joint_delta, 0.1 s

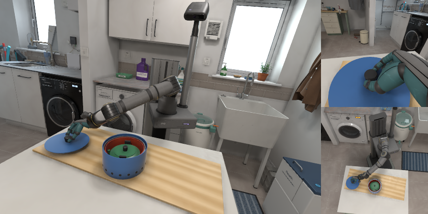R joints 8 71 -60 75 7 31 127, 408 -508 40, 38 -55 -75, -83 -56 0, 11, tips 13 23 104, 13 56 104, 6 37 54. Torso joints 544. Camera 1037 -278 422, -92 22 -33, 19 97 12

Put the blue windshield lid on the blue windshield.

R461454480521490534487489t501509498i501491498m500500500
